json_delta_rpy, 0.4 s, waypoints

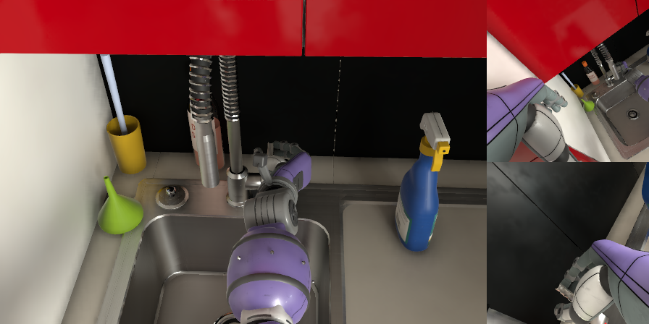R 810 -250 135, 79 54 -30, 51 -84 -17, 24, tips 15 27 124, 21 64 126, 4 67 125, -13 62 122. L 290 20 590, 0 0 -100, -100 0 0, 96, tips 15 12 123, 21 -106 124, 4 -106 125, -13 -107 122. Camera 10 -316 884, 71 10 -69, 9 -99 -5

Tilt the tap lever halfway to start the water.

{"right": {"position": {"x": 2.5, "y": 0.8, "z": -0.7}, "rotation": {"roll": 0.0, "pitch": 0.1, "yaw": -0.2}, "grip": 0.09, "thumb": {"thumb_x": 0.0, "thumb_y": 7.9, "thumb_z": 0.0}, "index": {"index_x": 0.0, "index_y": -9.6, "index_z": 0.1}, "middle": {"middle_x": 0.0, "middle_y": -6.5, "middle_z": 0.0}, "ring": {"ring_x": 0.0, "ring_y": -1.7, "ring_z": -0.9}}, "left": {"position": {"x": 0.2, "y": 0.2, "z": 0.0}}}
